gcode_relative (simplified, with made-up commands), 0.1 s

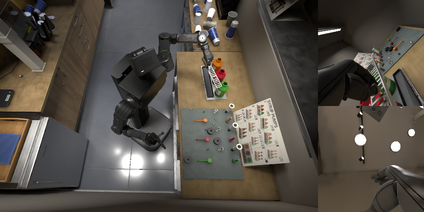R 352 -244 372, 80 -18 57, -57 3 82, 81, tips 13 -10 103, 18 89 104, 3 90 105, -11 90 102, -24 88 86. L 270 524 194, 44 -6 -89, -66 65 -37, 0, tips 13 -36 104, 19 -46 105, 6 -46 105, -9 -36 47, -18 -35 43. Base. Camera 470 -397 1275, -26 33 -91, 81 59 -1

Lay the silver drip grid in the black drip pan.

T1 G91 G1 X-0.4 Y-0.1 Z0.1
T2 G91 G1 X-0.7 Y4.2 Z-21.3 A0.4 B-0.2 C-2.5 S0.0
